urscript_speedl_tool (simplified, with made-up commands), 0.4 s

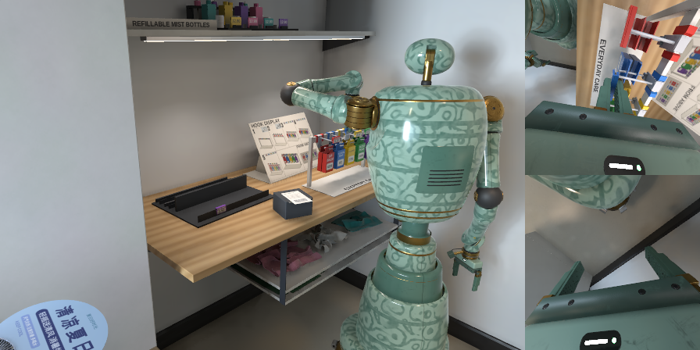R 899 1032 1568, 0 100 0, -27 0 96, 110. L 386 409 1802, -2 100 2, -69 -3 73, 9. Base. Camera 1500, 0 33 94, 100 -1 0

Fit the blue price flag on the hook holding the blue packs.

right: speedl(in_tool([0.000, 0.000, 0.000, 0.00, 0.00, 0.00]), a=5)
right: rq_move(0)
left: speedl(in_tool([0.003, 0.005, 0.047, 0.00, -0.03, 0.02]), a=5)
left: rq_move(255)
set_base([0.000, 0.000, 0.000])
